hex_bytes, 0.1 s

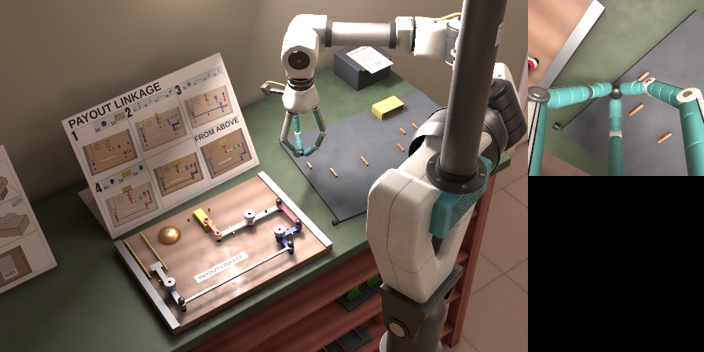R 34 1292 1414, 0 100 0, 74 0 67, 10, tips 0 -12 199, 10 5 199, -10 5 199. Base. Camera 1395, -3 70 72, 100 4 0

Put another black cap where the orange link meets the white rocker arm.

7EA6947FD8058017F5FFF800800800800800800800800800800800800
